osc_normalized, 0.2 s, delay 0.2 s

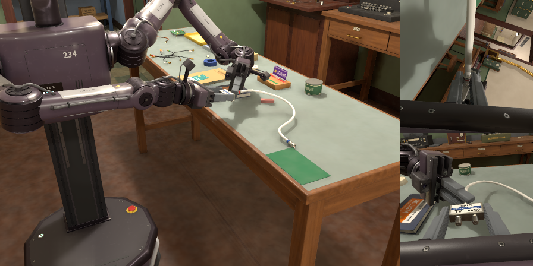R 275 450 881, -8 97 -23, 100 8 0, 54. L 271 490 875, 76 -61 -25, 33 3 94, 10. Camera 1216 -47 1312, -81 35 -47, 41 91 -2

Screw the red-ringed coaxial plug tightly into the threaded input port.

[0.000, 0.000, 0.000, 0.000, 0.000, 0.000, 0.19, -0.003, 0.001, -0.001, 0.004, 0.089, 0.001, 0.57]
